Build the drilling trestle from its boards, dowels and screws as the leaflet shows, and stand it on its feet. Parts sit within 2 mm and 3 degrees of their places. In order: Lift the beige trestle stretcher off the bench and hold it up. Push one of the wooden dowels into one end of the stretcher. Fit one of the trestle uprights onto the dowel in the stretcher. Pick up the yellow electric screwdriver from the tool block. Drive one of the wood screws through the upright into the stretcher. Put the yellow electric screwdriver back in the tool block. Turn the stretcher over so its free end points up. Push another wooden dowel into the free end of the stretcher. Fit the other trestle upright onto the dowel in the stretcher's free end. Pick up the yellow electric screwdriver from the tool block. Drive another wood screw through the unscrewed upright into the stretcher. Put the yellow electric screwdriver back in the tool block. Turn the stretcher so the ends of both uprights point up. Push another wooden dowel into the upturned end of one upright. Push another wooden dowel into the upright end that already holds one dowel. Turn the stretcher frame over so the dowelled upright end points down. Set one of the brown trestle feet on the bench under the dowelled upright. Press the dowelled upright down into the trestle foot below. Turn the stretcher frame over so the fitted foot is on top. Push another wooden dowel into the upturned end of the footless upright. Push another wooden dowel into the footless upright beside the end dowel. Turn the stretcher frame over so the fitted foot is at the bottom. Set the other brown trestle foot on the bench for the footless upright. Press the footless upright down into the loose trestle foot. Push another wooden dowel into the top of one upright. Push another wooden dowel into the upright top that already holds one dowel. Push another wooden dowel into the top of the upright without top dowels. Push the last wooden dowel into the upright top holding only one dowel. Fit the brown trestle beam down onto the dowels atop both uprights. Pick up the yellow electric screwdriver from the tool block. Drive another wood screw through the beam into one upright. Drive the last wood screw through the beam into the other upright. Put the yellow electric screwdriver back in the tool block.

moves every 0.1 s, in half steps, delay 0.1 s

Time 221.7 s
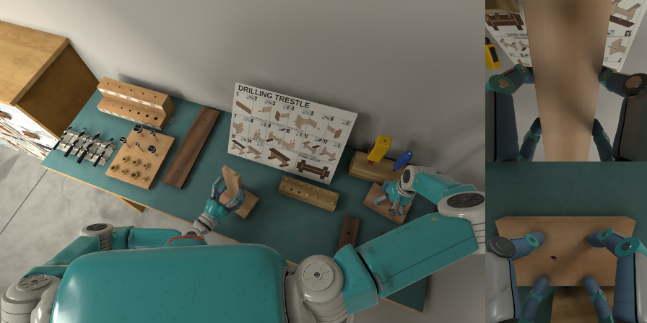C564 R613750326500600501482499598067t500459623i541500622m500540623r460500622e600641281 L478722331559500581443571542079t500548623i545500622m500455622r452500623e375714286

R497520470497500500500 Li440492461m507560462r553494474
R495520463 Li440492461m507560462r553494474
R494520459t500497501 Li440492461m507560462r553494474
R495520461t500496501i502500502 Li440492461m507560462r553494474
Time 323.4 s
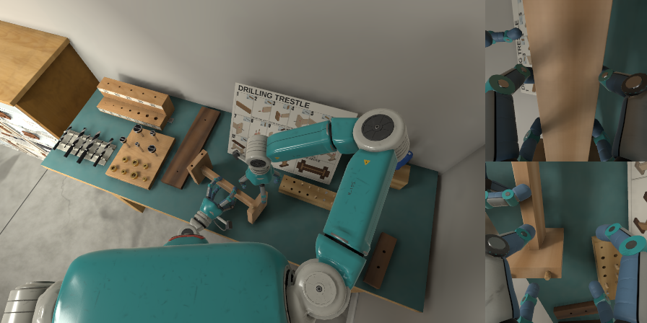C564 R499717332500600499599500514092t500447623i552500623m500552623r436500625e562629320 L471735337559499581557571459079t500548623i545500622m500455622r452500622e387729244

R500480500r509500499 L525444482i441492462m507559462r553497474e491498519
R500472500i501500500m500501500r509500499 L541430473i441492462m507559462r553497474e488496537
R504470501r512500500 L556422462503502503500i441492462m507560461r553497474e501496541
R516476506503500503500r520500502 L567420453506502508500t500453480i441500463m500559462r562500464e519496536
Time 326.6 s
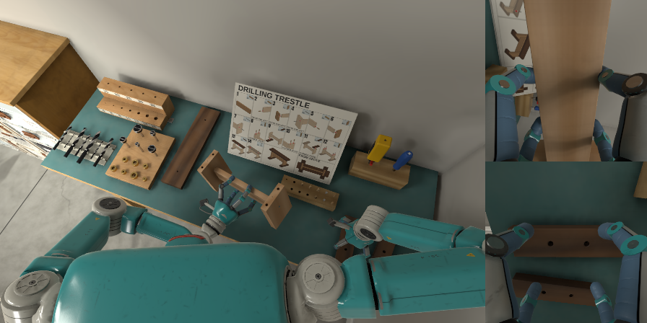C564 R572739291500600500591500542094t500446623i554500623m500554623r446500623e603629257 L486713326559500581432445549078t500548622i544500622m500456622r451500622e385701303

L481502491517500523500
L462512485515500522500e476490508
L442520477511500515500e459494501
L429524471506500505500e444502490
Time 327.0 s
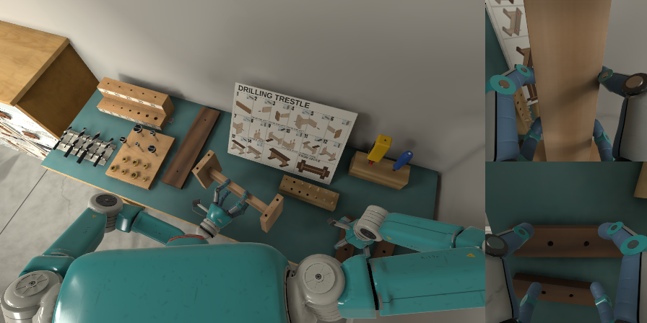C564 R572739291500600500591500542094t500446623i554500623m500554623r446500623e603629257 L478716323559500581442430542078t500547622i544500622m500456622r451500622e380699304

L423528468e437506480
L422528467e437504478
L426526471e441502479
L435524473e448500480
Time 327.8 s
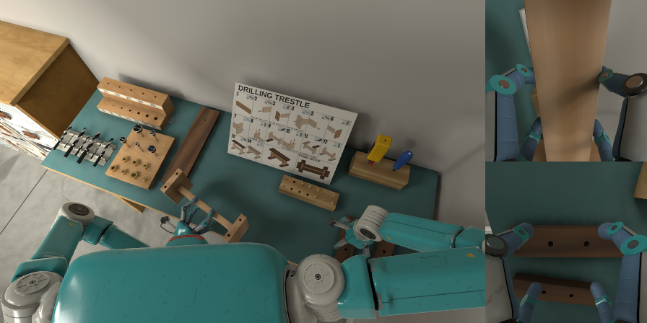C564 R572739291500600500591500542094t500446623i554500623m500554623r446500623e603629257 L453726314559499581442430541078t500547622i544500622m500456622r451500622e360700297

hold
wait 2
R501508499
R503524500
R504540501
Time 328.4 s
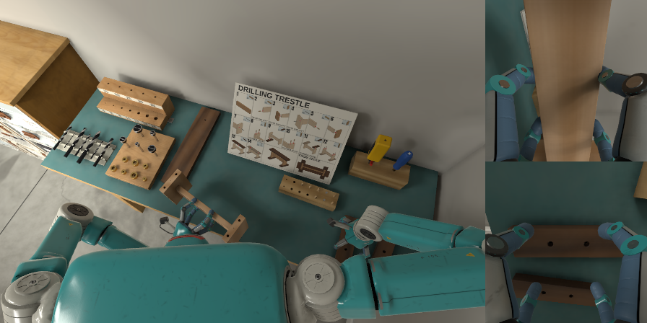C564 R572739291500600500591500542094t500446623i554500623m500554623r446500623e603629258 L453726314559499581442430541078t500547622i544500622m500456622r451500622e360700297

R506548503
R504548501e500534535
R501540499500502500500
R500528497
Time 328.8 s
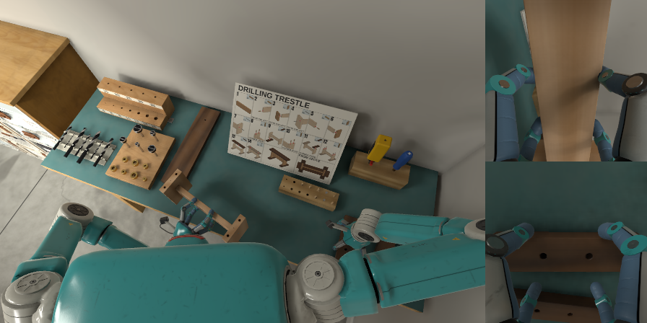C564 R573751292500600500591500542094t500446623i554500623m500554623r446500623e603637268 L453726314559499581442430541078t500548622i544500622m500456622r451500622e360700297

R500514500
R500504500
hold
hold
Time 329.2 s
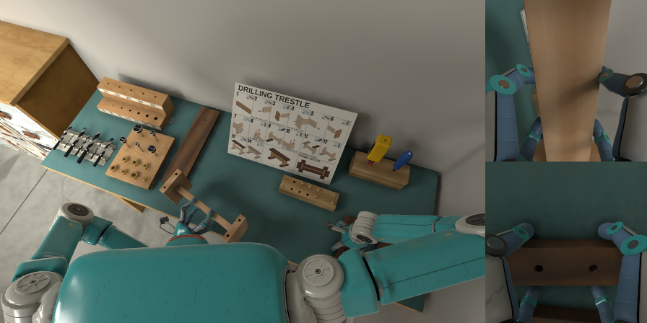C564 R573754292500600500591500541094t500446623i554500623m500554623r446500623e603639269 L453726314559499581442430541078t500548622i544500622m500456622r451500622e360700297

R499498499t500505500i496500500m500496500r504500500
Rr505500500
Rt500505500i496500500m500495500r505500500 Lt500454481i441499463m501558462r562499465
Ri495500500m500495500r505500500
Rm500495500r505500500 Li441499463m501558462r562499465
Rt500501500i495500500m500495500r505500500 Li441499463m501558462r562499465
Rt500502500i495500500m500495500r505500500 Li441499463m501558462r562499465
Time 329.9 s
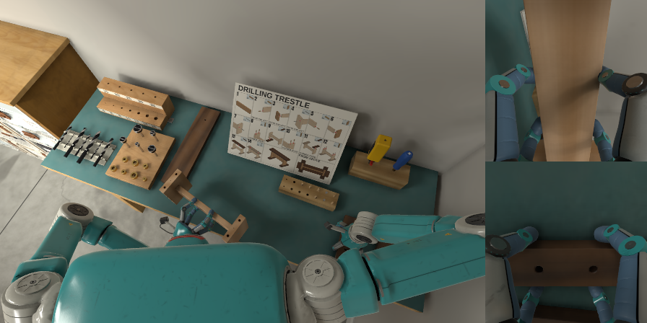C564 R572754292500600500591500541080t500452623i546500623m500546623r454500623e603639270 L453726314559499581442430541078t500548622i544500622m500456622r451500622e360700297

Rt500503500i495500500m500495500r505500500 Li441499463m501558462r562499465
Rt500505500i495500500m500495500r505500500 Li441499463m501558462r562499465
Rt500505500i501500500m500495500r505500500 Li441499463m501558462r562499465
Rt500505500m500500499r501500500 Li441499463m501558462r562499465
Rt500505500i491500499m500491499r508500499 Li441499463m501558462r562499465
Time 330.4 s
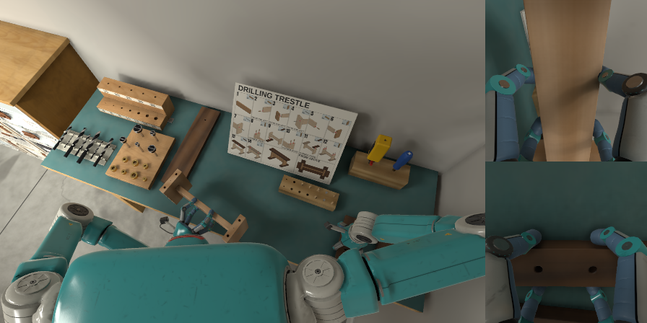C564 R572754292500600500591500541073t500456623i545500623m500542623r458500623e603639270 L453726314559499581442430541078t500548622i544500622m500456622r451500622e360700297

Rt500517497i472500493m500475493r525500494 Li441499463m501558462r562499465
Rt500527492i459500484m500461485r539500485 Li441499463m501558462r562499465
Rt500530490i458500482m500459482r541500482 Li441499463m501558462r562498465
Rm500460483 Li441499463m501558462r562498465
R501496499t500528491i459500483 Li441499463m501558462r562498465
R501492499 Li441498463m501558462r562498465
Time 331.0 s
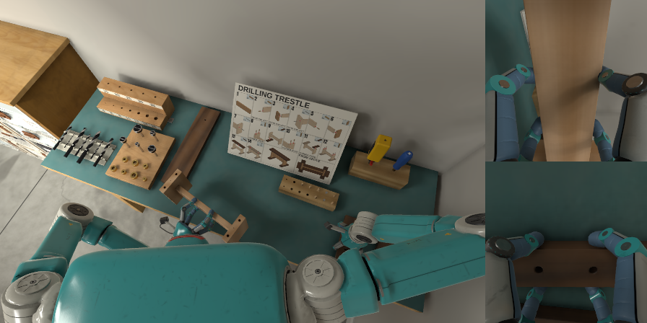C564 R573754292500600500591500541067t500459623i541500623m500539623r461500623e603639270 L453726314559499581442430541078t500548622i544500622m500456622r451500622e360700297

R500484500 Li441498463m501558462r562498465
R496472502 Li441498463m502558462r562498465
R493458505 Li441498463m502558462r562498465
R487444515500502500500 Li441498463m502558462r562498465
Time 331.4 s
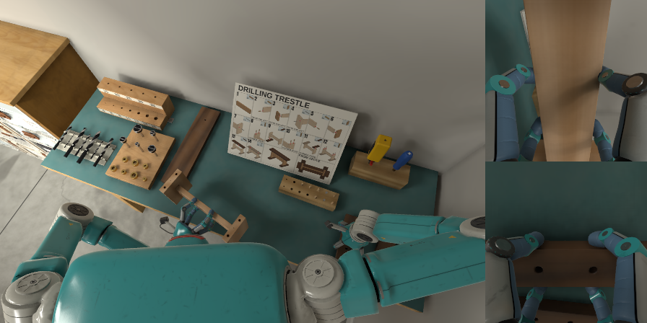C564 R572749292500600500591500541067t500459623i541500623m500539623r461500623e603635266 L453726314559499581442430541078t500548622i544500622m500456622r451500622e360700297

R476434527 Li441498463m502558462r562498465
R462432541500504500500 Li441498463m502558462r562498465
R453438552500506500500 Li441498463m502558462r562498465
R445454561500506500500 Li441498463m502558462r562498465
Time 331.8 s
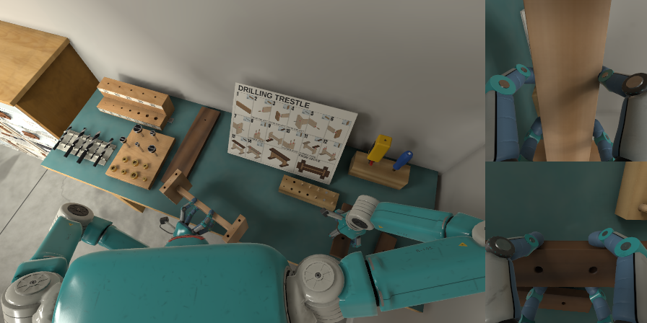C564 R564735301500600500592500538067t500459623i541500623m500539623r461500623e603631265 L453726314559499581442430541078t500548622i544500622m500456622r451500622e360700297

R437470567500506500500 Li441498463m502558462r562498465
R431484570500506500500e473512592 Li441498463m502558462r562498465
R425492570500506500500 Li441498463m502558462r562498465
R421496569 Li441498463m502558462r562498465
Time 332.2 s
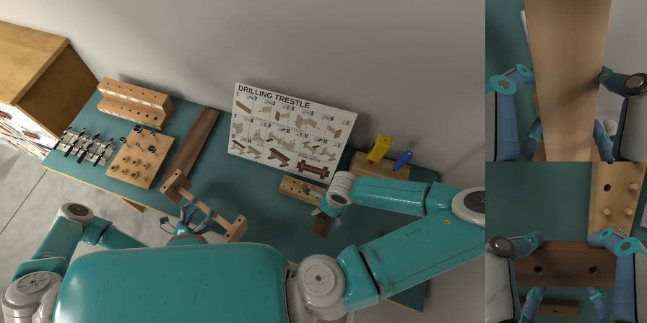C564 R552731314500600500594500535067t500459623i541500623m500539623r461500623e600633278 L453726314559499581442430541078t500548622i544500622m500456622r451500622e360700297

R420498565501504501500 Li441498463m502558462r562498465
R416498559503506500500 L500496497i441498463m502558462r562498465
R412496555503506500500e436518582 Li441498463m502558462r562498465
R409496550500506500500e429514578 Li441498463m502558462r562498465
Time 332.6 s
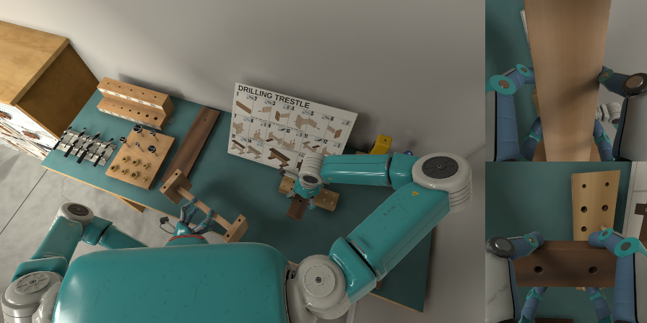C564 R531731330500600500595500530067t500459623i541500623m500539623r461500623e586638303 L453726314559499581442430541078t500548622i544500622m500456622r451500622e360700297

R407496546500506500500 Li441498463m502558462r562498465
R406496539501506501500 Li441498463m502558462r562498465
R404496532501506501500 Li441498463m502558462r562498465
R401498526 Li441498463m502558462r561498465
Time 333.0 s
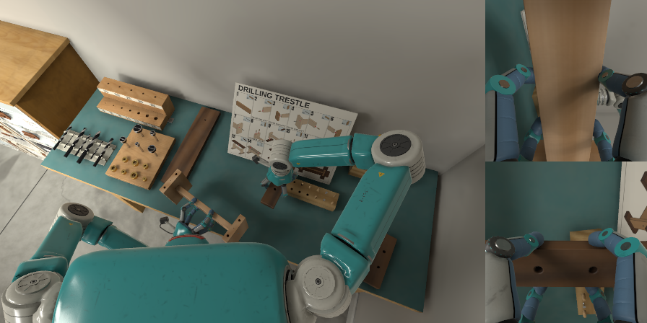C564 R510731339500600500597500526067t500459623i541500623m500539623r461500623e570642317 L453726314559499581442430541078t500548622i544500622m500456622r451500622e360700297

R396498522500504500500 Li441498463m502558462r561498465
R396496516500506500500e409512541 Li441498463m502558462r561498465
R397496512503506500500 Li441498463m502558462r561498465
R401504508503506500500 Li441498463m502558462r561498465
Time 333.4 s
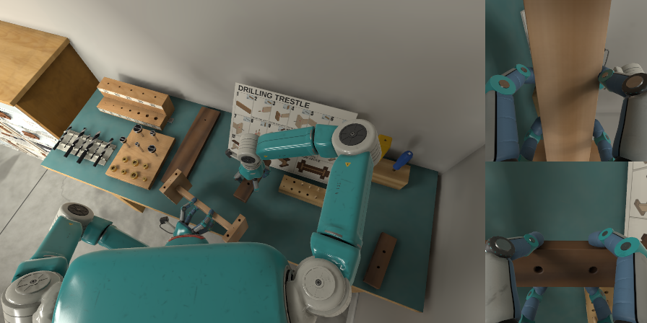C564 R487731344500600500598500522067t500459623i541500623m500539623r461500623e550646327 L453726314559499581442430541078t500548622i544500622m500456622r451500622e360700297

R408516506500506500500 Li441498463m502558462r561498465
R418530504500504500500 Li441498463m502558462r561498465
R428542502501504501500 Li441498463m502558462r561498465
R443550500501504501500 Li441498462m502558461r561498465
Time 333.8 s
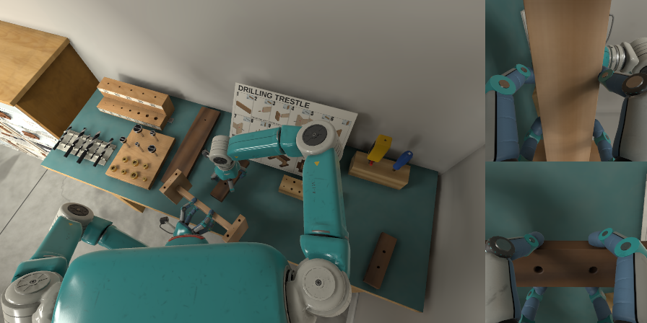C564 R470737345500600500598500519067t500459623i541500623m500539623r461500623e536651329 L453726314559499581442430541078t500548622i544500622m500456622r451500622e360700297

R456552498501504501500 Li441498462m502558461r561498465
R470546497 Li441498463m502558462r561498466
R482536499 Li441498463m502558462r561498466
R492524500 Li441498463m502558462r561498466
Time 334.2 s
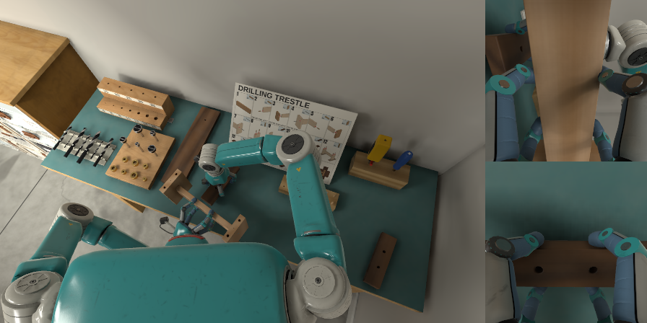C564 R461749345500600500599500516067t500459623i541500623m500539623r461500623e523662328 L453726314559499581442430541078t500548622i544500622m500456622r451500622e360700297

R499512499m501461483r539501482 Li441498463m502558462r561498466
R500504497i460501483m501461483r539501482 Li441498463m502558462r561498466
Ri460501483m501461483r539501482 Li441498463m502558462r561498466
Ri460501483m501461483r539501482 Li441498463m502558462r561498466
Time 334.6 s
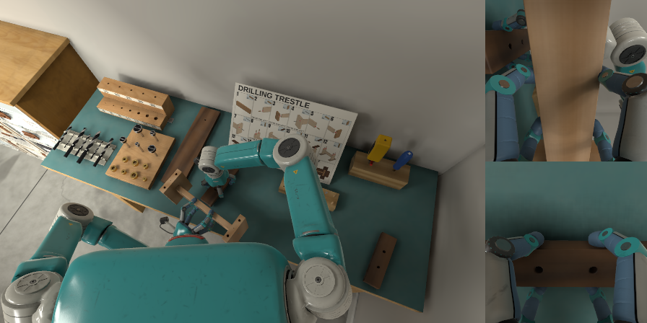C564 R461751346500600500599500516067t500459623i541500623m500539623r461500623e523664328 L453726314559499581442430541078t500548622i544500622m500456622r451500622e360700297

Ri460501483m501461483r539501482 Li441498463m502558462r561498466
Ri460501483m501461483r539501482 Li441498463m502558462r561498466
R501500499i460501483m501461483r539501482 Li441498463m502558462r561498466
R501504499i460501483m501461483r539501482 Li441498463m502558462r561498466
R500506497i460501483m502461483r539501482 Li441498463m502558462r561498466
R500506497i460501483m502461483r539501482 Li441498463m502558462r561498466
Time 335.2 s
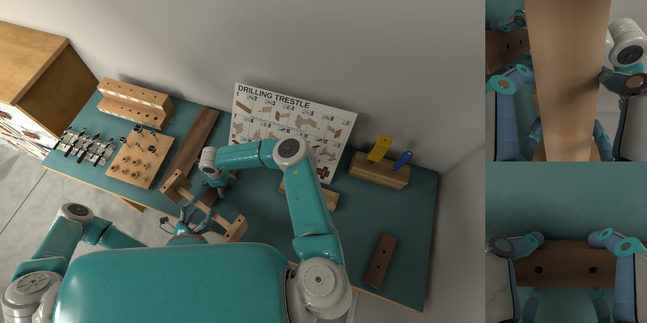C564 R461753346500600500599500516067t500459623i541500623m500539623r461500623e522664328 L453726314559499581442430541078t500548622i544500622m500456622r451500622e360700297

R500506497i460501483m502461483r539501482 Li441498463m502558462r561498466
R501504499i460501483m502461483r539501482 Li441498463m502558462r561498466
R500504500i460501483m502461483r539501482 Li441498463m502558462r561498466
R500506500i460501484m502461484r539501483 Lt500454482i441498463m502558462r561498466
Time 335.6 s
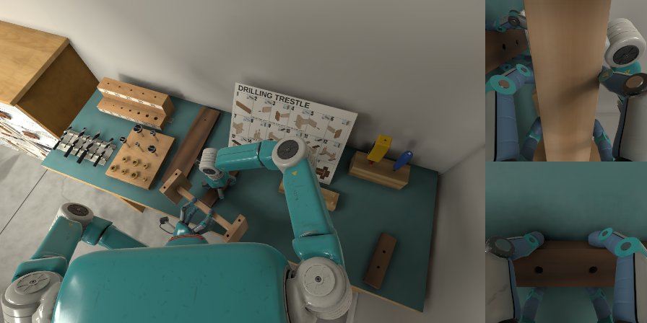C564 R461754345500600500599500516067t500459623i541500623m500539623r461500622e522666327 L453726314559499581442430541078t500548622i544500622m500456622r451500622e360700297

R501496499i460501484m502461484r539501483 Li441498463m502558462r561498466
Ri460501484m502461484r539501483 Li441498463m502558462r561498466
Ri459501483m502461483r539501482 Li441498463m502558462r561498466
Ri460501484m502461484r539501483 Li441498463m502558462r561498466
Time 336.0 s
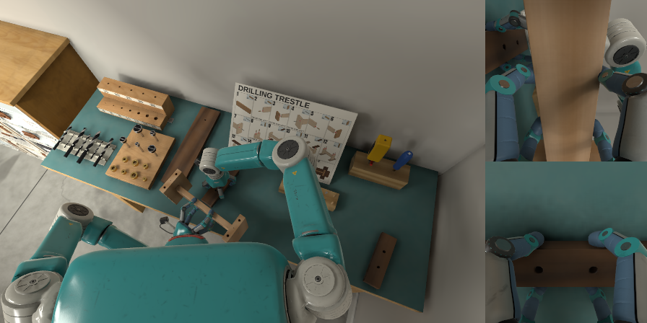C564 R461754346500600500599500516067t500459623i541500623m500539623r461500623e522665328 L453726314559499581442430541078t500548622i544500622m500456622r451500622e360700297

Ri460501484m502461484r539501483 Li441498463m502558462r561498466
Ri460501484m502461484r539501483 Li441498463m502558462r561498466
R499498499t500516496i476501494m501477494r523501493 Li441498463m502558462r561498466
Rt500502500i497500500m500498500r503500500 Li441498463m502558462r561498466
Rt500499500i501500500m500501500r499500500 Li441498463m502558462r561498466
Rt500498500i502500500m500502500r498500500 Li441498463m502558462r561498466
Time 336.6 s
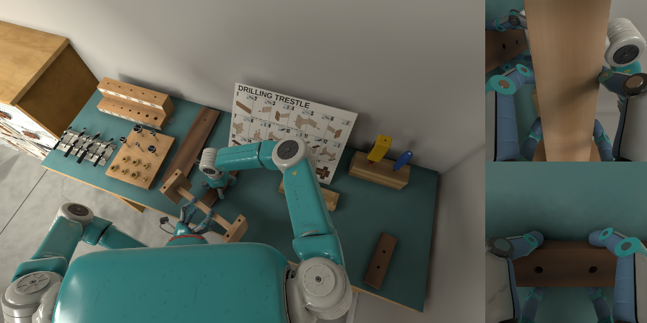C564 R461754345500600500599500516070t500457623i543500623m500541623r459500623e522666328 L453726314559499581442430541078t500548622i544500622m500456622r451500622e360700297

Rt500497500i503500500m500503500r497500500 Li441498463m502558462r561498466
R501496499t500494500i506500500m500507500r492500500 Li441498463m502558462r561498466
R501492499t500493500i506500500m500508500r492500500 Li441498463m502558462r561498466
R501486499t500495500 Li441498463m502558462r561498466
R500474497t500499500i502500500m500503500r498500500 Li441498463m502558462r561497466
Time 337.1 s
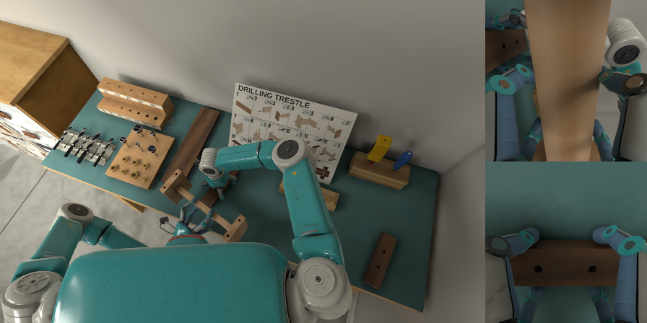C564 R461753346500600500599500516084t500451623i549500623m500548623r452500623e522665328 L453726314559499581442430541078t500548622i544500622m500456622r451500622e360700297

R500456497 Li441498463m502558462r561497466
R499438499i499500500 Li441498463m502558462r561497466
R499420499m500499500 Li441498463m502558462r561497466
R497408500 Li441498463m502558462r561497466
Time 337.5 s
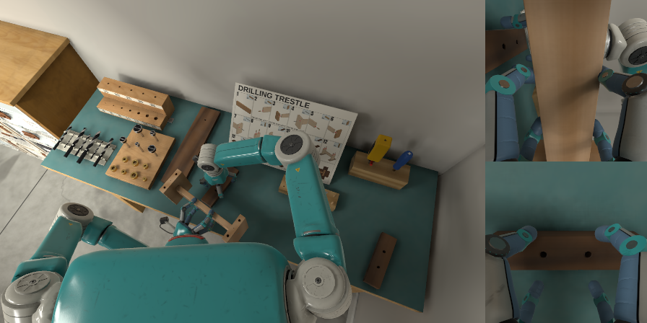C564 R461743346500600501599500516086t500450623i549500623m500550623r451500623e525657329 L453726314559499581442430541078t500548622i544500622m500456622r451500622e360700297

R494402503499502499500 Li441498463m502558462r561497466
R489400506 Li441498463m502558462r561497466
R483398509 Li441498463m502558462r561497466
R482404511 L503496500t500455482i441498463m502558462r561497466
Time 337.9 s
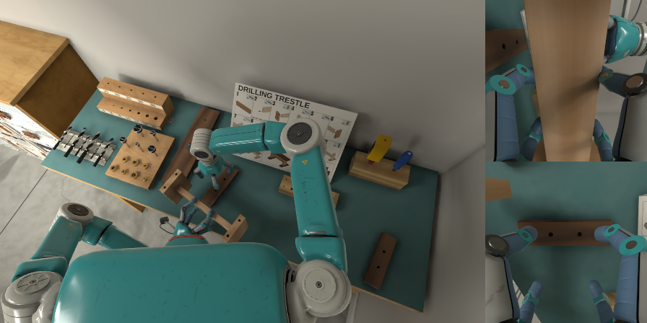C564 R459722347500600500599500516085t500451623i549500623m500549623r451500623e526644330 L453726314559499581442430541078t500548622i544500622m500456622r451500622e360700297

R482416511 L510496501i441498463m502558462r561497466
R485434508 L520496505i441498463m502558462r561497466
R490454505 L533496511i441498463m502558462r560497466
R494472503 L545498516i441498463m503558462r560497466
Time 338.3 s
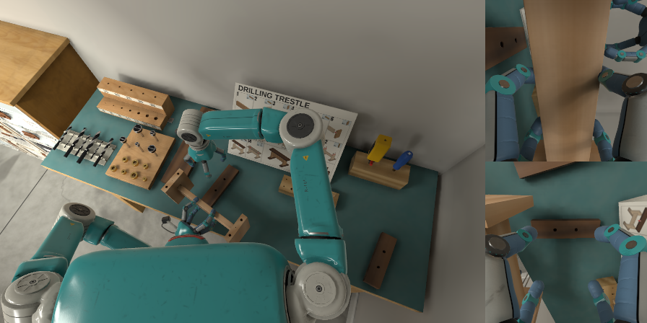C564 R456707349500600500599500516085t500451623i549500623m500549623r451500623e524638330 L455726314559499581442430541078t500548622i544500622m500456622r451500622e361700297

L556498519i441497463m503558462r560497466
L560498520i441497463m503558462r560497466e554508512
L560498520i441497463m503558462r560497467e556504513
L559498521499500501500i441497463m503558462r560497467
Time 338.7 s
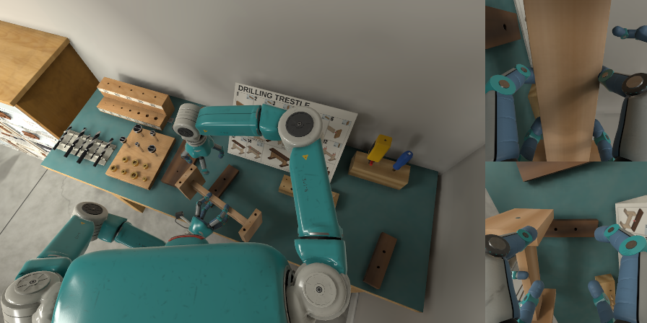C564 R455703350500600500599500516085t500451623i549500623m500549623r451500623e523636329 L467727319559499581442430541078t500548622i544500622m500456622r451500622e371703299

L559498521i441497463m503558462r560497467
L558496520i441497463m503558462r560497467
L552496517i441497463m503558462r560497467
L540498512i441497463m503558462r560497467
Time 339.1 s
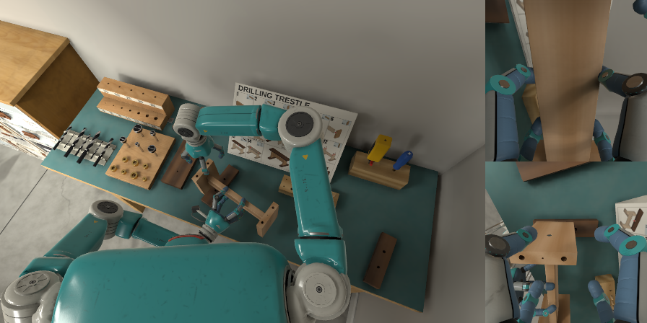C564 R455704350500600500599500516085t500451623i549500623m500549623r451500623e523636329 L481727324559500581443430542078t500548622i544500622m500456622r451500622e385704300

L526496507i441497463m503558462r560497467
R500496497 L514496502i441497463m503558462r560497467
Li441497463m503558462r560497467
Li441497463m503558462r560497467
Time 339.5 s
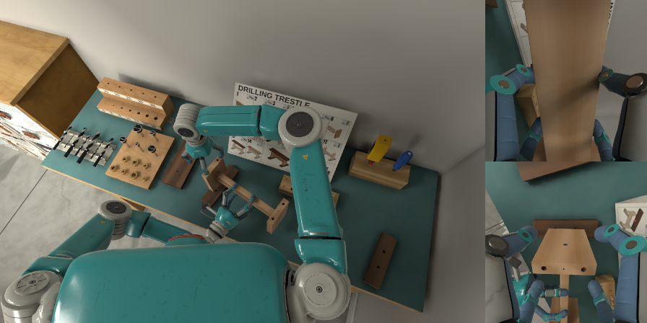C564 R455704350500600500599500516085t500451623i549500623m500549623r451500623e523636329 L487728326559500581443430542078t500548622i544500622m500456622r451500622e389704300

Li441497463m503558462r560497467
Li441497463m503558462r560497467
R500498497t500505500i495500500m500495500r505500500 L500498497i441497463m503558462r560497467
R500502497 L501502499501498501500i441497463m503558462r560497467
R500504497i495500500m500495500r505500500 L501506499i441497463m503558462r560497467
R500506497t500505500i495500500m500495500r505500500 L501506499499498501500i441497463m503558462r560497467e508502500
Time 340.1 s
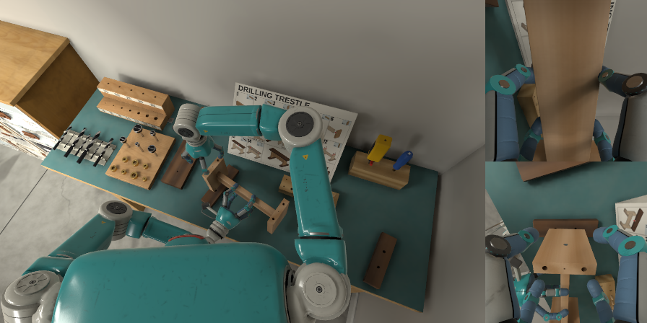C564 R455704350500600500599500516077t500455623i545500623m500545623r454500623e523637329 L487729326558500581443429541078t500548622i544500622m500456622r451500622e389705299

R500506497t500505500i495500500m500495500r505500500 L501506496497498500500i441497463m503558462r560497467e510502498
R500504497t500505499i492500499m500492499r508500499 L503506497i441497463m503558462r560497467
R498504496t500502500i498500500m500498500r503500500 L501506499500498500500i441497463m503558462r560497467
R498508496t500510499i486500498m500486498r514500498 L500504497i441497463m503558462r560497467
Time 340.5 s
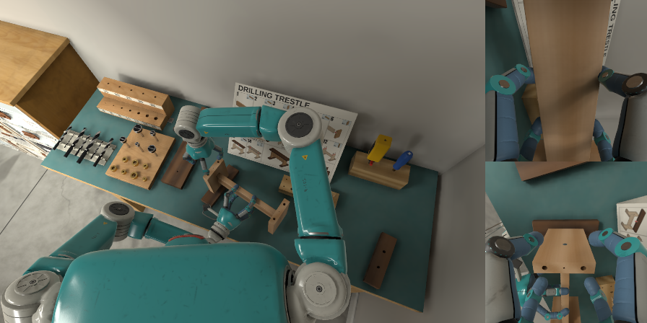C564 R455706350500600500599500516066t500460622i539500623m500539623r461500623e523638330 L487731326557501582443429541078t500548622i544500622m500456622r451500622e390706299

R500508497t500500501i501500501m500501501r499500501 L500502497i441497463m503558462r560497467
R500506497 L499502499i441497463m503558462r560497467
R500506497 L499502499i441497463m503558462r560497467
R500508497m500504500 L500502497i441497463m503558462r560497467
